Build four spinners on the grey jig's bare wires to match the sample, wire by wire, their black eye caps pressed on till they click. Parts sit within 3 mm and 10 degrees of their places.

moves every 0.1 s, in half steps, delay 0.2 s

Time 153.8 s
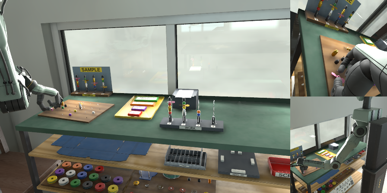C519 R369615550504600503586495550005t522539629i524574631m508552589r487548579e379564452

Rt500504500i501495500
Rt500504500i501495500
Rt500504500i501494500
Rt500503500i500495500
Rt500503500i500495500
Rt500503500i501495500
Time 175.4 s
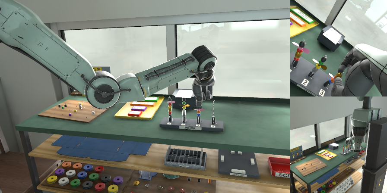C519 R550595482502600505528495596005t522539628i524574630m508552586r487549577e465553424

R497482500r500500501
R499464501
R494448503
R483444508
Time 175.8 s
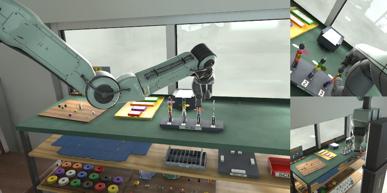C519 R550591482502600505528495596005t522539628i524574630m508552589r487548579e465553424

R455458522
R426476534
R410490540
R403498544
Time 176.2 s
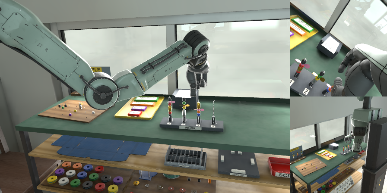C519 R538581487502600505528494596005t522539628i524574630m508552589r487548579e460556426

R401502546
R403504544
R403508544
R404510543500498503500
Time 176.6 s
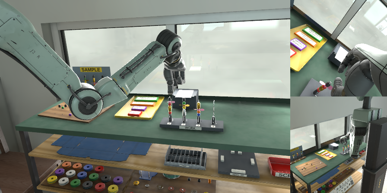C519 R519581496502600505528495596005t522539628i524575630m508552589r487548579e446564428

R404512543
R404514543
R404514543
R403512544
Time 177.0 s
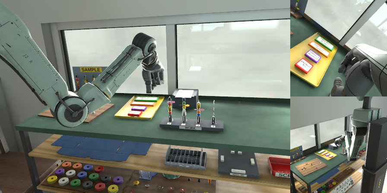C519 R497584506502600505528495596005t522539628i524575630m508552589r487548579e432570428

R401514543
R403514541
R404514543
R406514544
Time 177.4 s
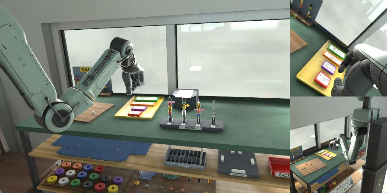C519 R475587516502600505528495596005t522539628i524575630m508552589r487548579e421573427

R404514543
R404514543
R404514543
R404514543
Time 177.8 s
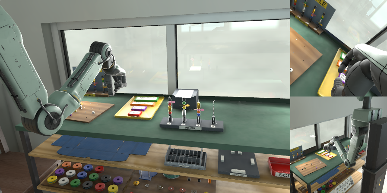C519 R454590526502600505528495596005t522539628i524575630m508552589r487548579e412575426

R404514543
R404514543
R406514542
R404514543
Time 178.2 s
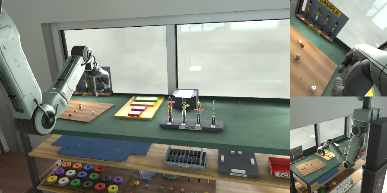C519 R432593535502600505528495596005t522539628i524575630m508552589r487548579e407575428

R404512543
R404512543
R404514543
R404514543
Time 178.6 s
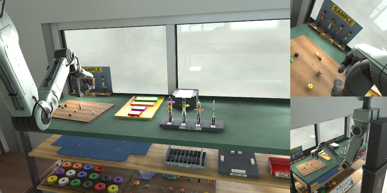C519 R410596545502600505528495596005t522539628i524575630m508552589r487548579e402574433

R406514542
R407514543
R409516542
R419522535
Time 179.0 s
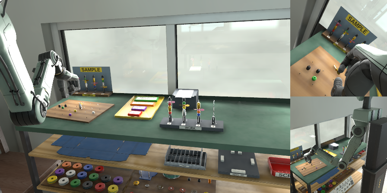C519 R389599555502600505528495596005t522539628i524575630m508552589r487548579e395571441

R446528524
R475530511
R493518504
hold
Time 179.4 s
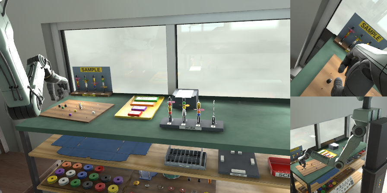C519 R376605560502600505528495596005t522539628i524575630m508552589r487548579e391569446

R501500499
hold
R500504500
R500520500
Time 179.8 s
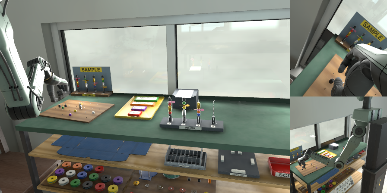C519 R376606560501600505528495596005t522539628i524575630m508552589r487548579e391569445

R500538500
R500538500
R500526500
R499516499
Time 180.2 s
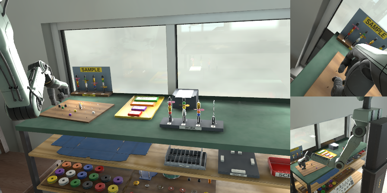C519 R376613561501600505528495596005t522539628i524575630m508552589r487548579e391569445

R499508499
hold
hold
R500500500t500501500i500499500
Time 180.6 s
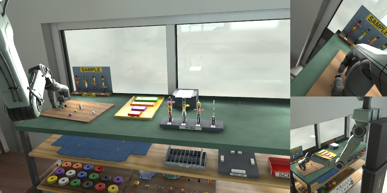C519 R376615561501600505528495596005t522539628i524574630m508552589r487548579e391569444

Rt500505500i500495500
hold
Ri500495500
Rt500502500i500495500
Rt500498500i500500501
Rt500500499i500499499m500500499r500500499
Rt500501498i500499498m500500496r500500496
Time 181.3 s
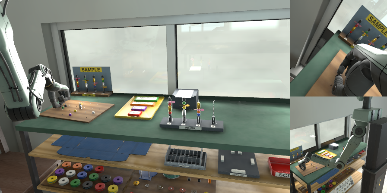C519 R376615561501600505528495596000t522543629i524569631m508552589r487548579e391569444

Rt501503499i501497498
Rm500500496r500500496
Rt500502500i500498500m500500496r500500497
Rr500501497
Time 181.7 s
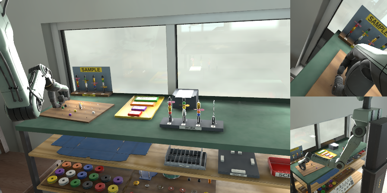C519 R376615561501600505528495596000t522543628i525569630m508552585r487549575e391569444

hold
R500498500r500501500
R500484500
R503464500
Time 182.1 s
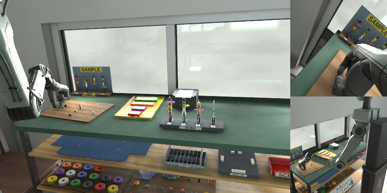C519 R376615560501600505528495596000t522543628i524568631m508552582r487550573e391569444

R510446496
R522438491
R548446479
R575460467
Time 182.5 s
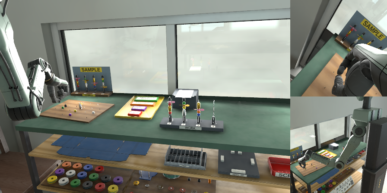C519 R378604560501600506528494596000t522543628i524568631m508552582r487550573e392569445

R590472460
R594480458
R596486457i501497498
R596486457t501503499m500500499r500500499
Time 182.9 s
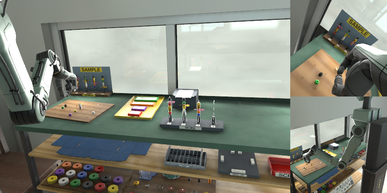C519 R396597551501600506527494596000t522543628i524568631m508552582r487550573e398572438

R594486458
R594484458i500497499r500500498
R594486458t500503499m500501499
R594486458
